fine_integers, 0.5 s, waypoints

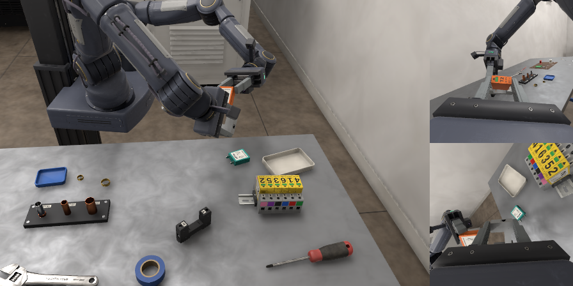R 466 -412 1017, 49 54 -68, -17 -71 -69, 49. L 460 -312 1061, -47 -88 8, -85 43 -29, 44. Camera 444 -1119 1525, -1 77 -63, 100 5 4
46639,-41189,101743,-23440,4462,-5347,4902,46041,-31156,106090,6076,-14763,10962,4382

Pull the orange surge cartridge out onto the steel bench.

47982,-43667,102282,-22968,8732,-4942,3949,43866,-30031,106065,2955,-17401,11750,3407
